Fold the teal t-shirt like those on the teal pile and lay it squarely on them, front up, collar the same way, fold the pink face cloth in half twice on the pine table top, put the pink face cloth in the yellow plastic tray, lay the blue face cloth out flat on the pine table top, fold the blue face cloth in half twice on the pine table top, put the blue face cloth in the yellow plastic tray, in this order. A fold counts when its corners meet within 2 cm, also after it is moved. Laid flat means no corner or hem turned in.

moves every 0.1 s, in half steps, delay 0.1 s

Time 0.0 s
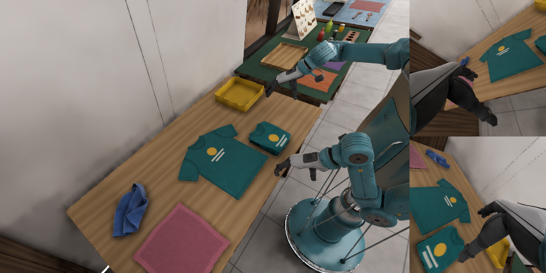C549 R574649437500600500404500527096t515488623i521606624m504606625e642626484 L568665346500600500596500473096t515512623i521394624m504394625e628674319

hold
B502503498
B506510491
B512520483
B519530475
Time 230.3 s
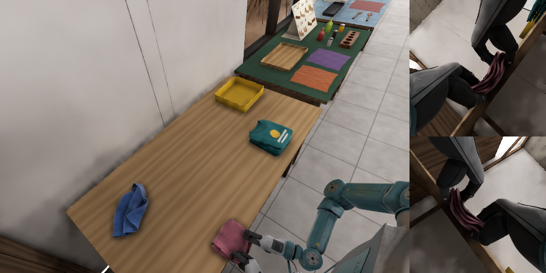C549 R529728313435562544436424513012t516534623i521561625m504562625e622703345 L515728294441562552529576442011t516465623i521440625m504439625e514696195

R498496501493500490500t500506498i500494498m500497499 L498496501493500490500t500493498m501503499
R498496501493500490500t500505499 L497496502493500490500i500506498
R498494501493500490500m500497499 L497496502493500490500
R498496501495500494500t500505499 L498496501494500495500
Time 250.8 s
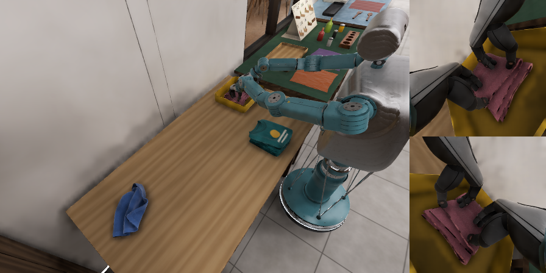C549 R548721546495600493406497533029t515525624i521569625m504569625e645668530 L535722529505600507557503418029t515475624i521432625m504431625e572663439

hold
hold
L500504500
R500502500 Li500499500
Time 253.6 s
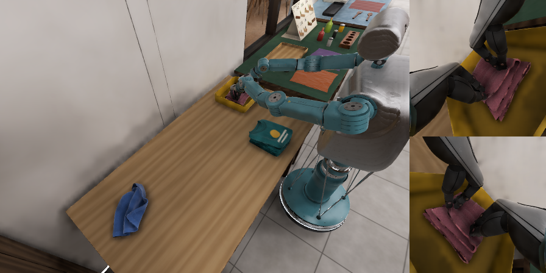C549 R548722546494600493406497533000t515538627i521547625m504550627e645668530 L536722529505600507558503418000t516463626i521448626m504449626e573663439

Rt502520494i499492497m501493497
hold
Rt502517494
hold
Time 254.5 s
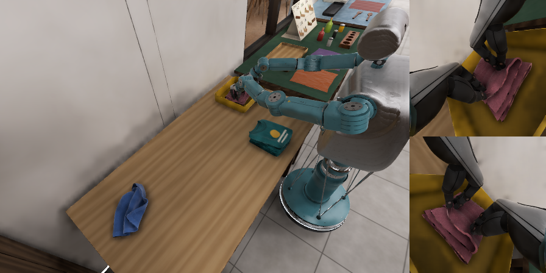C549 R549720546495600493406498533000t514542625i522549625m505547625e645668530 L536721529506600507558502418000t516463626i523448626m504449626e572662439

R506488495498500497500i498490496 L505486496499500498500
R508490494 L506490495498500497500
R509492493498500497500e508494514 L508492494
R511494491 L511494491499500498500
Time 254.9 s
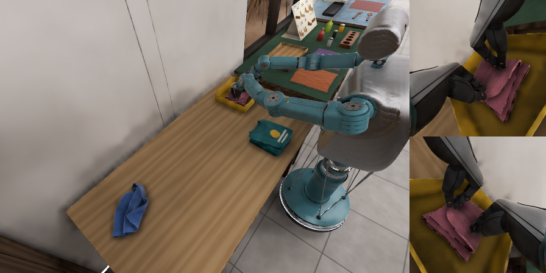C549 R550718545497600492406500533000t514542625i521549625m505547625e646667532 L537718528507600505557500418000t516463626i523448626m504449626e570662437

R511496491498500497500 L513496490498500497500e485496484
R513498490 L513498490
Rt501501499i500501500m499504500 L508498494
Rt500500499i500502500
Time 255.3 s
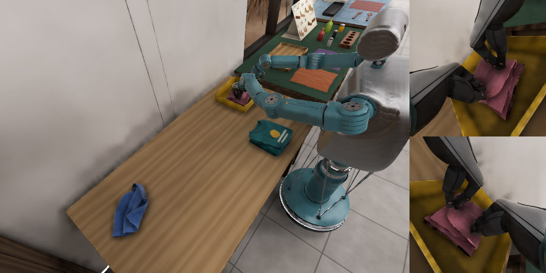C549 R552717543499600490406502533000t514542625i521549625m505547625e648667534 L539717526509600504557498418000t516463626i523448626m504450626e567662434

R500500500i500502500m499504500
hold
Rt501504499m500501500
Rm500499500
Rt501504498i501502500
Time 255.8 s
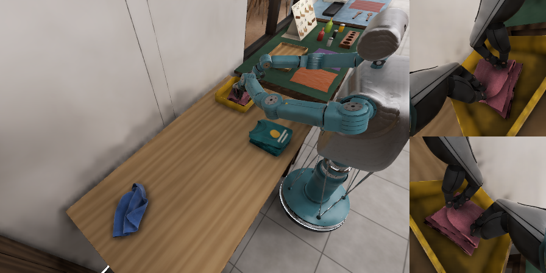C549 R553717543499600490406502533000t513540625i521549625m504551625e649667535 L540717526509600504557498418000t516463626i523448626m504450626e567662434

hold
hold
Rt501504499
Rt501505499i500502500
hold
hold
Rt501504499i500503501
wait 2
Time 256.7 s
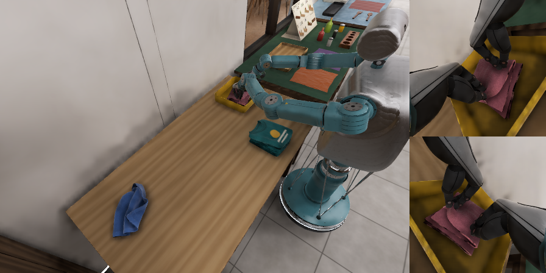C549 R553717543499600490406502533000t513540625i521548625m504550625e649667535 L540717526509600504557498418000t516463626i523448626m504450626e567662434

Ri500501500
Rt501504499
hold
hold
Rt501504499
hold
hold
Rt501503499
hold
hold
hold
hold
Rt501504499
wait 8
Ri501503501
hold
Rt501503499
Rt501503499i500502500
Ri500501500
Rt501503499
hold
hold
R502500499i501504501
R503500498500498500500t501498500i501508502m500505500
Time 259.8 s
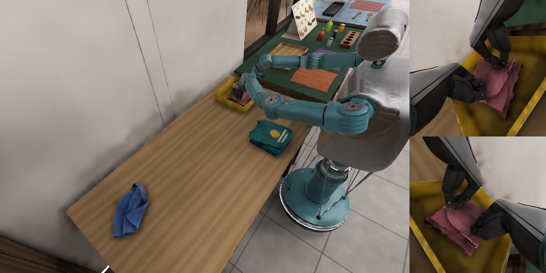C549 R553717543499600490406502533000t513540624i521548625m504550626e649667535 L540717526509600504557498418000t516463626i523448626m504450626e567662434

Rt501488500i501516502m500511500
R503502498503498500500t501482500i501522501m500521501
Rt501483500i500519499m501515500
R503500498500498500500m501511500
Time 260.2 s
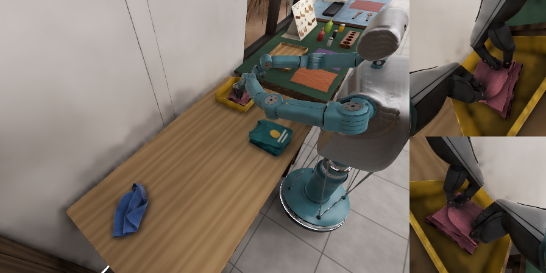C549 R553717543499600491405502532015t514531624i522561627m504561626e649668535 L540717526509600504557498418000t516463626i523448626m504450626e567662434

R503500498500498500500i499505499
Rt500499500
R503502498503498500500t501501500i499499500
hold
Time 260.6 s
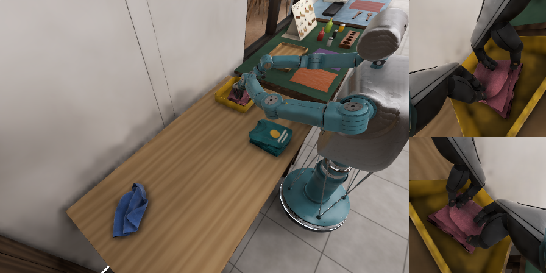C549 R554717542499600491405501531037t515521624i522573626m505572626e650668536 L540717526509600504557498418000t516463626i523448626m504450626e567662434

R502500499500498500500
R500500500
R500506500
R500514500499500498500
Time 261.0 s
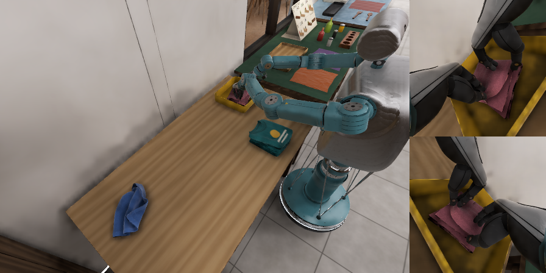C549 R554717542499600492404501529035t515522624i521572626m505572626e651668536 L540717526509600504557498418000t516463626i523448626m504450626e567662434

R500518500498500497500
R500516500
R499516498499500498500
R498516501499500498500
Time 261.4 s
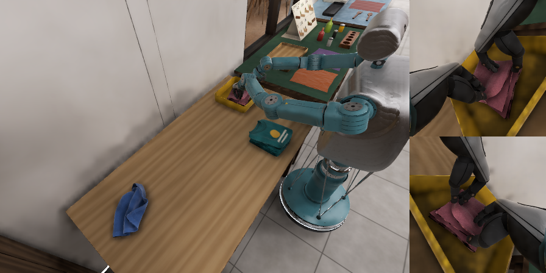C549 R554720542500600491404503529035t515522624i521572626m505572626e650669535 L540717526509600504557498418000t516463626i523448626m504450626e567662434

R498510501499500498500
hold
Rm499500500
hold
Rt500503500i500496500m500497500
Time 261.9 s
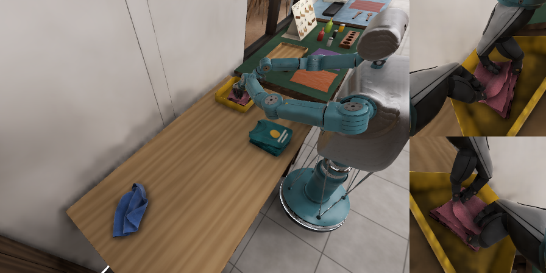C549 R554722542501600490404504529035t515522624i521571626m504572625e649669534 L540717526509600504557498418000t516463626i523448626m504450626e567662434

R498500501t500505500i500494500m500495500
R496500501501500502500i500494500m500495500
R494502502502500503500t500504500i500493500m500495500
R496502501t500504500i500493500m500495500
R496502501501500502500t500504500i500493500m500495500
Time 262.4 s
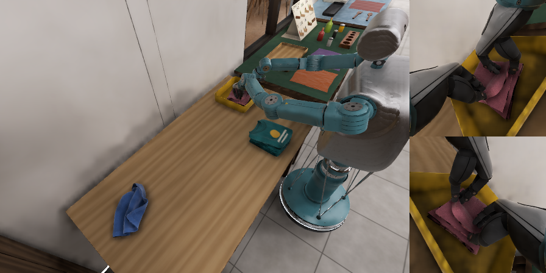C549 R553722542500600491404503529024t516527624i521565626m504566625e649670533 L540717526509600504557498418000t516463626i523448626m504450626e567662434

R494500502502500503500t499504500i500493499m500495500
R494502502t499504500i500493499m500495500
R494502502501500502500t500505500i500493500m500495500
R493502501502500503500t500505500m500495500
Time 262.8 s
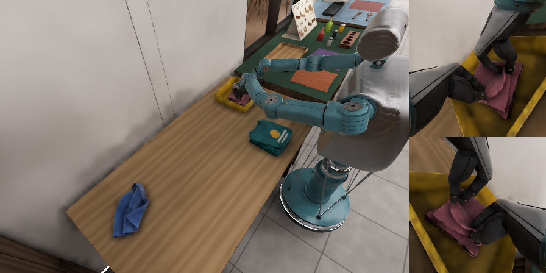C549 R552722543498600492404501529012t515531624i521557626m504560625e648670533 L540717526509600504557498418000t516463626i523448626m504450626e567662434

R493500501t500505500i500493499m500495500
R494502502501500502500t500505500i500493498m500495500
R494502502502500503500t500506500m500495500
Rm500494500
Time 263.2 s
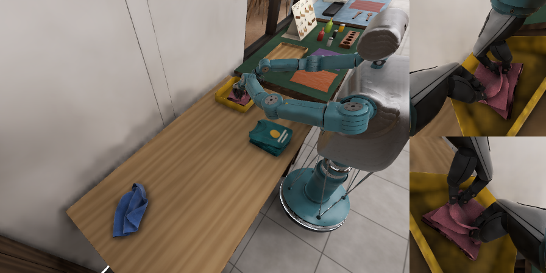C549 R551722543497600494404499529003t515534625i522551626m504554626e647670532 L540717526509600504557498418000t516463626i523448626m504450626e567662434

Rt500503499m500494500
Rt500508498i499497499m500498499
Rt501514496i499493498m500498498
Rt501518495i499491497m500497497
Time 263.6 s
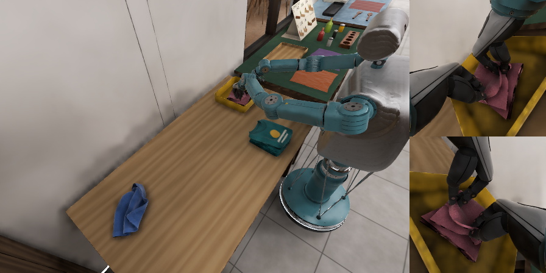C549 R550722543496600495404497529001t515534626i522551626m504549626e647670532 L540717526509600504557498418000t516463626i523448626m504450626e567662434

Rt501518494i499490496
Ri498490496
Rt501518494m500496498
R500500500
R501496502499500498500
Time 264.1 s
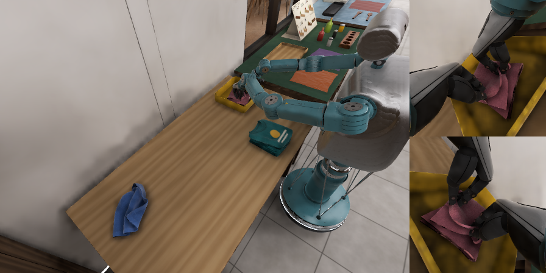C549 R550722543496600494404497529000t515536625i521551626m504550625e647670532 L540717526509600504557498418000t516463626i523448626m504450626e567662434

R503490500m501496498
R503486500499500498500
R503486500499500498500
R502492499
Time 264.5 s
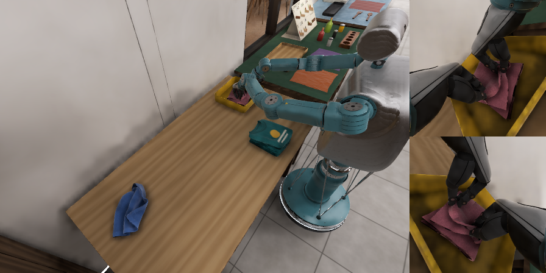C549 R551721543497600494404499529000t515537625i521551626m504550625e648669533 L540717526509600504557498418000t516463626i523448626m504450626e567662434

hold
hold
R506498498499502498500
R512496493
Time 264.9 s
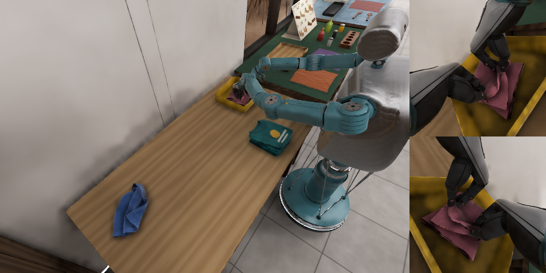C549 R551719543497600493404499529000t515537625i521551626m504550625e648669533 L540717526509600504557498418000t516463626i523448626m504450626e567662434

R514494492496504498500 L503500500499500498500
R515494493
R512494493496502498500 L502500499
R511496494496502498500 L503500498499500498500
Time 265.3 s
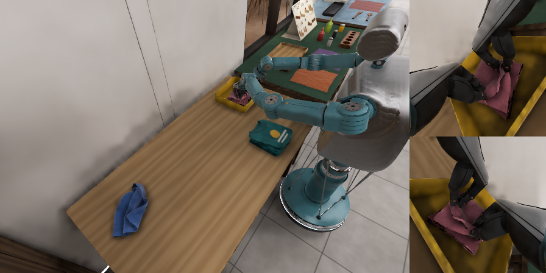C549 R554718541498600491405501532000t515537625i521551626m504550625e650669535 L540717526510599503557497418000t516463626i523448626m504450626e567662434

R511498494496502495500 L503500498
R511498494 L503500498
R511496494498500497500 L505500496499500498500
R511498494498500497500 L506500495498502497500
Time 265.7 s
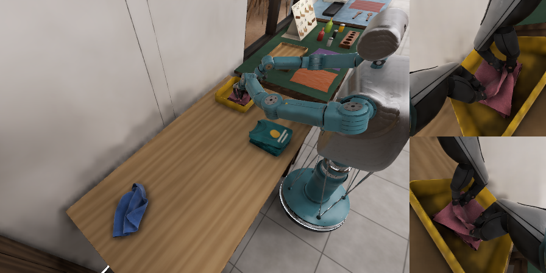C549 R556718540500599489405504532000t515537625i521551626m504550625e652670536 L541717525510599503557496418000t516463626i523448626m504450626e567662433

R508498494496500495500 L507500492498502497500
R508500494496500495500 L508500491498500497500
R508498494498500497500 L510500490498500497500
R509500495498500497500 L513500490496500495500
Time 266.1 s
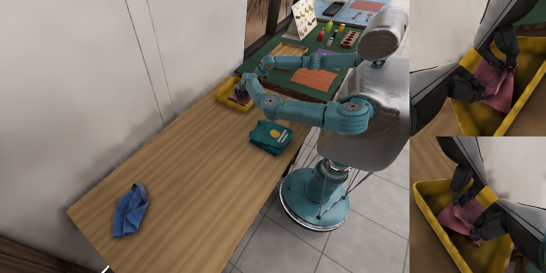C549 R558717538503599487406507532000t515537625i521551626m504550625e652670537 L543717524513599501557494418000t516463626i523448626m504450626e566662432

R508500497496500495500 L513498490496500495500
R508500497 L513498490496500495500
L509500493
R502500499499500498500
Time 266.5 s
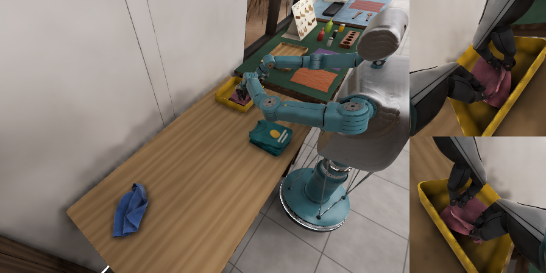C549 R560717537505599485406510532000t515537625i521551626m504550625e653670537 L546717522516599499556490418000t516463626i523448626m504450626e565662431

hold
hold
R494500505 L500500500499500498500
R488502507499500498500 L498500501498500497500
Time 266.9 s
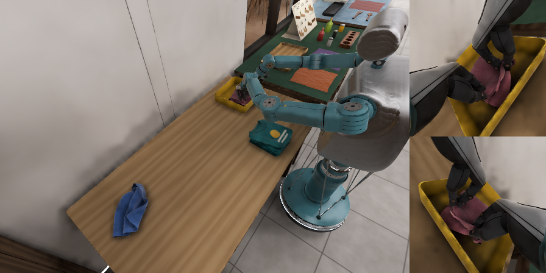C549 R560717537506599484406511532000t515537625i521551626m504550625e653670537 L546717521516599499556490418000t516463626i523448626m504450626e565662430

R485502507 L498500501496500495500
R484502505499498498500
R488504504498500497500 L500498500498500497500
R491504505498500497500 L500498500498500497500
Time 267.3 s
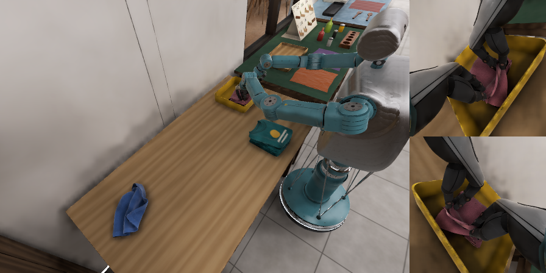C549 R557718539508598483406513531000t515537625i521551626m504550625e649668535 L546717521519598496556486418000t516463626i523448626m504450626e566662432

R494506505 L500500503498500497500
R496506501499500498500 L498502501496500495500
R496508501498500497500
R497510502496500495500 L500500500498500497500
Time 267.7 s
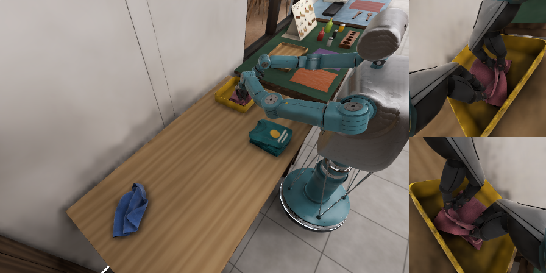C549 R556719539510598482406515531000t515537625i521551626m504550625e646667533 L546717522522597494556483419000t516463626i523448626m504450626e567661434

R498512501496500495500 L499500498498500497500
R500514500 L500500500498500497500
R500510500499500498500 L500500500498500497500
hold
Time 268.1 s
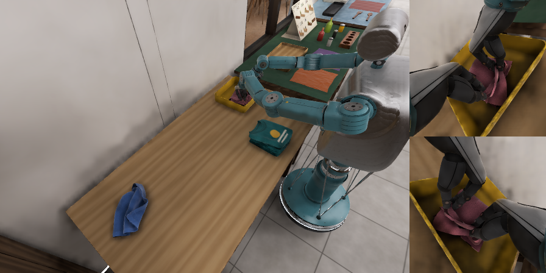C549 R555721539512597480407518531000t515537625i521551626m504550625e644666530 L546717521524597493555480419000t516463626i523448626m504450626e568660435

hold
hold
R504502499500500497500t501515495i499492497m500498499
R506500498499500496500t501505498i500502500m500506500
R507500499498500497500t501493499i500513500m500511500
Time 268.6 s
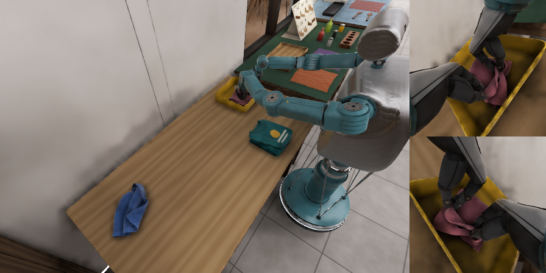C549 R556721539513597479407519531000t515537625i521551626m504550625e643666530 L546717521525597492555480419000t516463626i523448626m504450626e568660436

R509500498498500497500t501489499i500512499m500516501
R509498498498500497500t501487499i500515499m500514500
R508496497498500497500t500490499
R506496495498500497500t500497500i500505500m500506500
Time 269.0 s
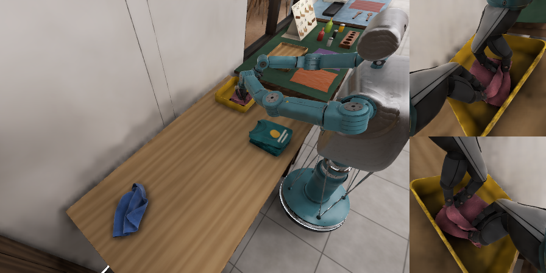C549 R557721539515596478407522530021t516528624i521563625m504564625e644666530 L546717521525597492555480419000t516463626i523448626m504450626e568660436

R508498497498500497500t500501500
R508498497498500497500
R506498498t500506500i500498500m500498500
R504498499499500498500t500509498i500495499m500496499
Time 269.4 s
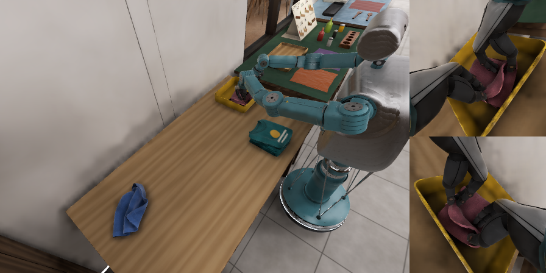C549 R559720538518596476408524530029t516525624i521569625m504570625e644666531 L546717521525597492555480419000t516463626i523448626m504450626e568660436

Rt500510498i500494499m500496499
R500500500t500506498i500496499
Rt500501500i500499500m500499500
Rt500497501i500502500
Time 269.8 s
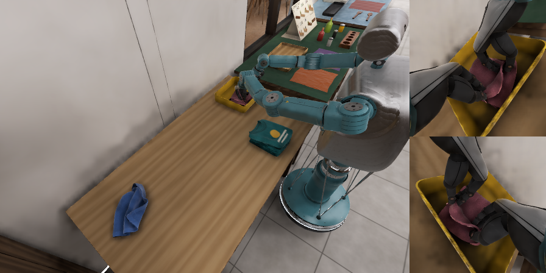C549 R560720538518595476408525530015t516535622i521563624m504566624e645666531 L546717521525597492555480419000t516463626i523448626m504450626e568660436

Rt500496502i500502501m500500501
Ri500502501
Rt500497501
Rt500499500m500499500
R500502500501500502500 L498506501
R500504500502500503500 L498512501500498500500
R500504500502500503500t500499500 L500516500498496501500
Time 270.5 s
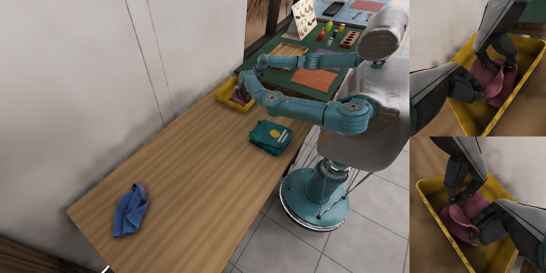C549 R559720538518595476408525530020t515530624i521565625m504565625e645666532 L546717521525597492555480419000t516463626i523448626m504450626e569660436

R497504500502500503500 L500516500498494501500
R497504500502500503500 L500514500500494500500
R497504500504500505500 L500514500500496500500
R495502504504502505500 L495508504502500503500
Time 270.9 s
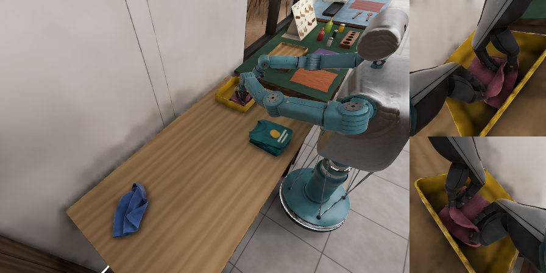C549 R559721538515596478407522531020t515530624i521565625m504565625e646667532 L546720522525597493558479421000t516463626i523448626m504450626e570661437

R492502506501504504500 L489504509506504508500
R491502507501504504500 L485502509507506509500
R491500507502504503500 L485502509507508509500
R491500507502506503500 L486500511509508508500
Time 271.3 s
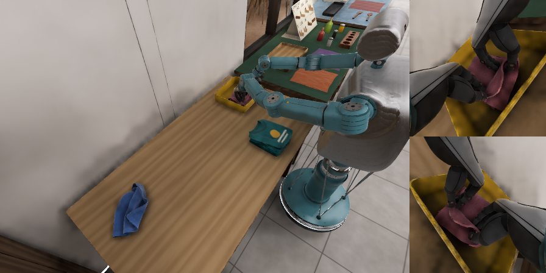C549 R558721539512597479407518533020t515530624i521565625m504565625e646668532 L544722523520598496557485420000t516463626i523448626m504450626e570662437

R491500507502506503500 L486500511509506508500
R491502507502504503500 L483502511507506509500
R491502507502504503500 L484502512507506509500
R491500507501506504500 L486502511506506508500
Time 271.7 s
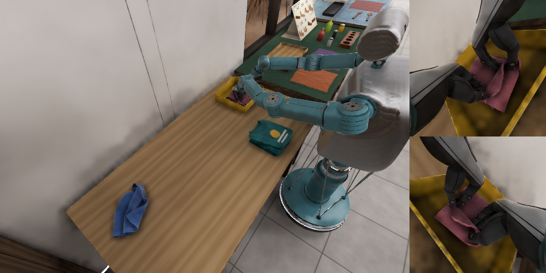C549 R555721540509598481408516537020t515530624i521565625m504565625e645668531 L540722525514599500554493416000t516463626i523448626m504450626e570663437

R491500507501506504500 L486502511506506508500
R491502507502504503500 L486500511507506509500
R492502506502504503500 L487502510507506509500
R494500502 L491502505
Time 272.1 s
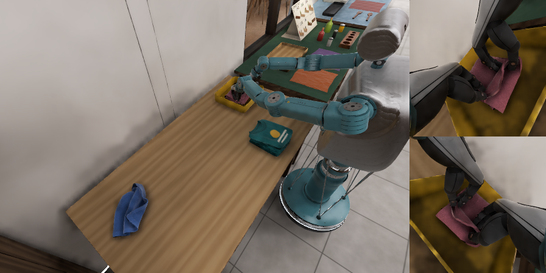C549 R553721542505598481409513540020t515530624i521565625m504565625e644667530 L537722528507600505550501414000t516463626i523448626m504450626e571663438

hold
R498500501
hold
hold
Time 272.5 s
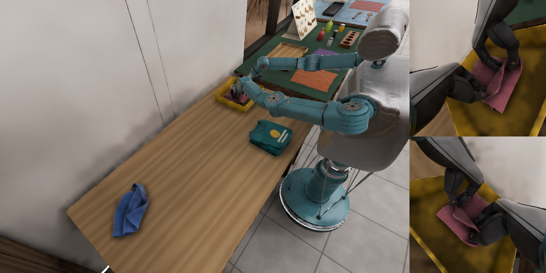C549 R553721543504598482410511541020t515530624i521565625m504565625e644667530 L536722529505600507549503413000t516463626i523448626m504450626e572663438

R502488499501500502500e509494511 L498494501506500501500
R503476498502500503500t500499500 L497488500508498501500
R503476498504500505500t500498500i500501500m500502500 L496486498511498501500
R505482496 L497486500511498501500
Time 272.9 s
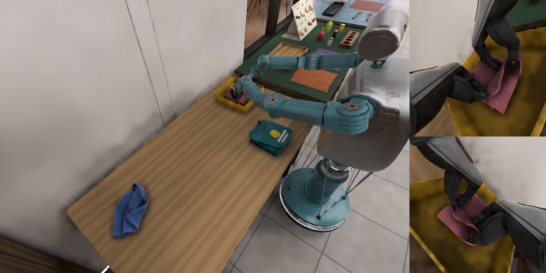C549 R553719542503598483409510541021t515529624i521565625m504565625e646666532 L535720529505599510549506413000t516463626i523448626m504450626e570664436

R505492494501500504500t500498500i500501500 L497486500510498500500
R504496492501500504500 L497486500507498499500
R502500486502496506500 L496488501507498499500
R501500482501494507500 L494490502507498499500
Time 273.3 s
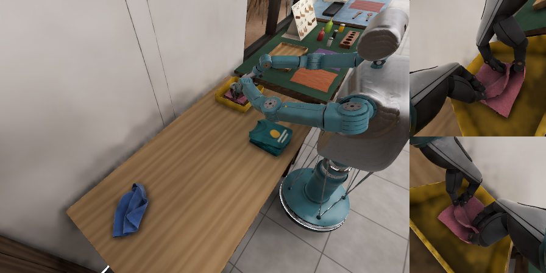C549 R554716541500599484409506541024t515527624i521566625m504567625e648668534 L535717529504599517550512415000t516463626i523448626m504450626e567665431

R502502476499494508500 L494490502506500498500
R499500473499492508500 L494490502506500498500
R500500470497492510500 L491492502507498499500
R500500470496492508500 L493494501506498498500
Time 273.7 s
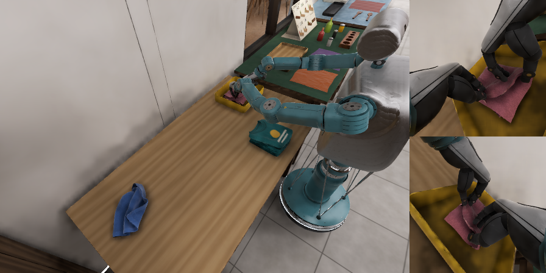C549 R553716536495599484407501537025t515527624i521566625m504567625e651670535 L533715530505598521551516416000t516463626i523448626m504450626e566665430

R500500480498494504500 L496496501
L498498501
hold
hold
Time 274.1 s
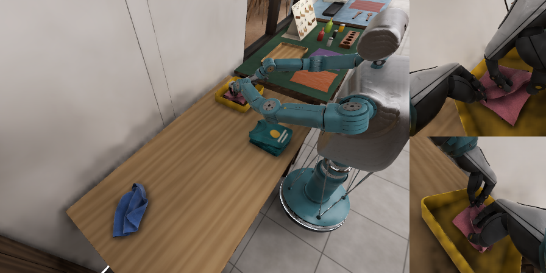C549 R553716532492598483406498533025t515527624i521566625m504567625e653672536 L532714530505597524552518417000t516463626i523448626m504450626e565665430

R505506494496500495500 L498498501501500502500
R509510485494498492500 L498498501502500503500
R509512483491498489500 L498498501504500505500
R508514484491498489500 L498498501e496496495
